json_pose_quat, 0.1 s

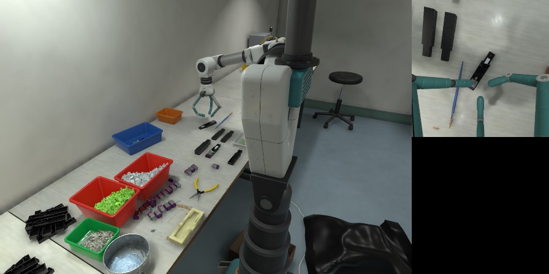R 504 -565 28, -5 2 -100, 95 -30 -6, 36, tips 0 -25 167, 21 12 167, -21 13 167. Base. Camera -105 569 657, 42 -76 -50, -88 -47 -2
{"arm": {"position": [0.504, -0.565, 0.028], "rotation": [0.025, -0.807, -0.590, 0.016], "gripper": 0.036, "thumb": [0.000, -0.025, 0.167], "index": [0.021, 0.012, 0.167], "middle": [-0.021, 0.013, 0.167]}, "base": [0.000, 0.000, 0.000]}

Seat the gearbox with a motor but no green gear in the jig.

{"arm": {"position": [0.503, -0.565, 0.026], "rotation": [0.024, -0.807, -0.590, 0.015], "gripper": 0.037, "thumb": [0.000, -0.025, 0.168], "middle": [-0.022, 0.013, 0.168]}}
